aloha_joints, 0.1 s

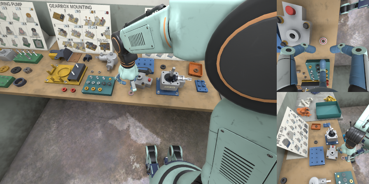R joints -33 15 99 -7 57 -105, 389 251 87, 0 0 -100, -78 62 0, 42, tips 0 -29 132, 25 14 132, -25 14 132. Torso joints 175. Camera 48 210 560, 53 0 -85, 0 -100 0
[-0.574, 0.256, 1.735, -0.122, 0.994, -1.835, 0.29, 0.000, -0.029, 0.132, 0.025, 0.014, 0.132, -0.025, 0.014, 0.132, 0.175]

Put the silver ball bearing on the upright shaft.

[-0.571, 0.280, 1.765, -0.126, 0.940, -1.360, 0.30, 0.000, -0.029, 0.132, 0.025, 0.014, 0.132, -0.025, 0.014, 0.133, 0.175]
